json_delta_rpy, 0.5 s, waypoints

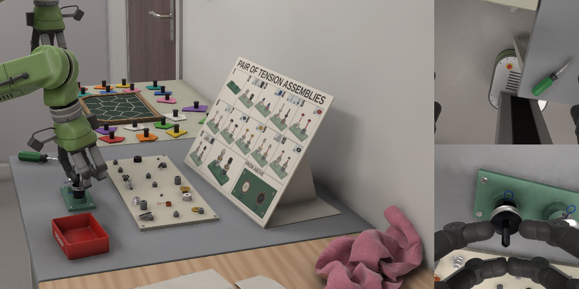R 407 -186 45, 23 7 -97, -31 95 0, 19, tips 18 -17 131, 18 18 131, -18 6 130, -18 -6 130. L 369 198 201, 0 0 -100, 20 -98 0, 126, tips 18 74 147, 18 -74 147, -18 -74 147, -18 74 147. Base. Camera 261 -1535 587, 28 90 -32, 96 -29 2

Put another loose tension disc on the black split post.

{"right": {"position": {"x": 0.2, "y": -0.6, "z": -2.0}, "grip": 0.04, "thumb": {"thumb_x": 0.0, "thumb_y": 2.0, "thumb_z": -1.0}, "index": {"index_x": 0.0, "index_y": -4.0, "index_z": -2.0}, "middle": {"middle_x": 0.0, "middle_y": -2.1, "middle_z": -1.0}, "ring": {"ring_x": 0.0, "ring_y": 2.1, "ring_z": -1.0}}, "left": {"position": {"x": -0.2, "y": 0.0, "z": 0.1}}, "base": {"forward": -0.1, "left": -0.1, "turn_left": 0.0}}
